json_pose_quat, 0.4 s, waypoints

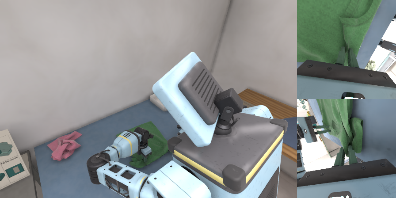R 350 -121 42, -1 84 -54, 0 -54 -84, 13. L 407 91 21, -17 0 -99, -99 1 17, 11. Base. Camera -63 443 911, 64 -51 -57, -61 -80 2
{"right": {"position": [0.350, -0.121, 0.042], "rotation": [0.481, -0.876, -0.004, 0.006], "gripper": 0.013}, "left": {"position": [0.407, 0.091, 0.021], "rotation": [0.062, 0.703, -0.706, -0.059], "gripper": 0.011}, "base": [0.000, 0.000, 0.000]}

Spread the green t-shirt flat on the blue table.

{"right": {"gripper": 0.006}, "left": {"position": [0.402, 0.091, 0.021], "rotation": [0.066, 0.702, -0.706, -0.061], "gripper": 0.005}}
